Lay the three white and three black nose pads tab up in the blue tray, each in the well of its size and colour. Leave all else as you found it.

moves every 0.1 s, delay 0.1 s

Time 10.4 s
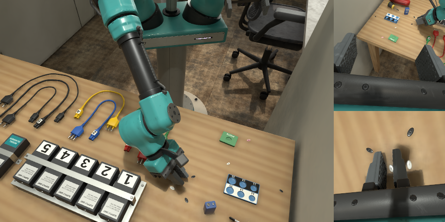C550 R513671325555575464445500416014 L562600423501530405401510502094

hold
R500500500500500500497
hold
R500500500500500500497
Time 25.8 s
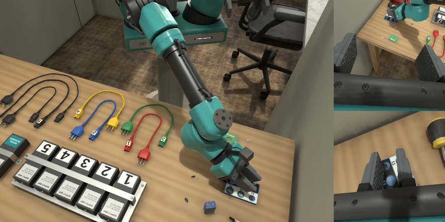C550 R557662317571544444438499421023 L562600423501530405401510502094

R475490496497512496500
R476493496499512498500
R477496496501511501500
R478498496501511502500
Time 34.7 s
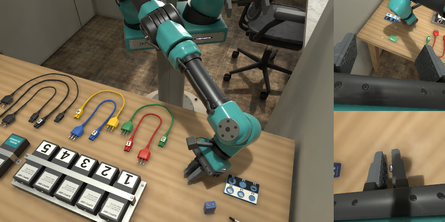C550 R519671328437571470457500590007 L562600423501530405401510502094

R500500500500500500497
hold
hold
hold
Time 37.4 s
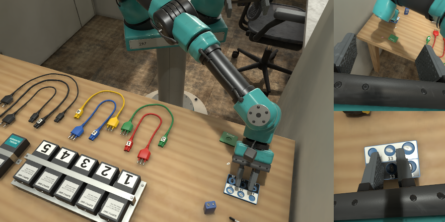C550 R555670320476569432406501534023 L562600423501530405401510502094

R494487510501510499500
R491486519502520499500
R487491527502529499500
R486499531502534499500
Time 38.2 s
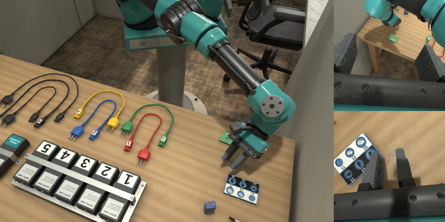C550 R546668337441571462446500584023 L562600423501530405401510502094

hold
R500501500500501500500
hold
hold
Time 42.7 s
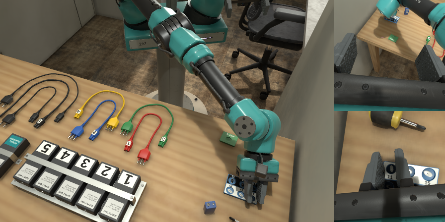C550 R559670310492567426401501511023 L562600423501530405401510502094

hold
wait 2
R499490504501499501500
R498478510503498502540
R497462517504496502540
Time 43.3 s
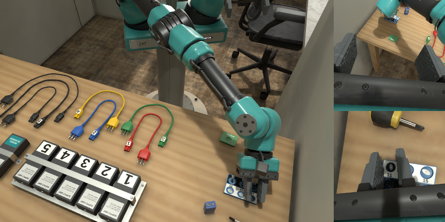C550 R559665312492569428400499510026 L562600423501530405401510502094

R496455525505495503540
R495451529505495503535
R495455530505495502500
R495468524503497502500
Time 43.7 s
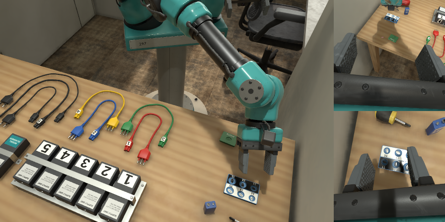C550 R557645324495573432400495502062 L562600423501530405401510502094

R497483516502498502500
R499494508
R499498502501500500500
R500500500
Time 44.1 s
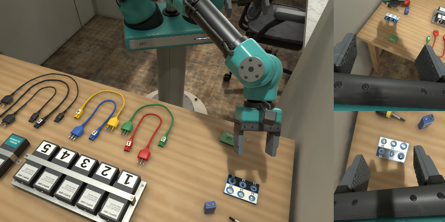C550 R556640328495574433400493500070 L562600423501530405401510502094

hold
hold
hold
hold
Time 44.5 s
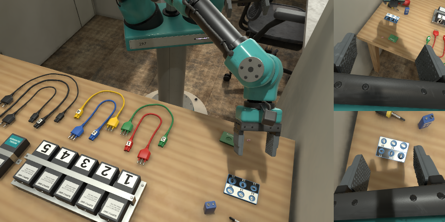C550 R556640328495574433400493500070 L562600423501530405401510502094

hold
hold
hold
hold
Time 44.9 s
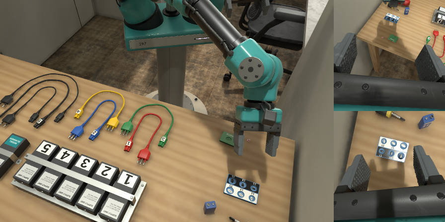C550 R556640328495574433400493500070 L562600423501530405401510502094

done
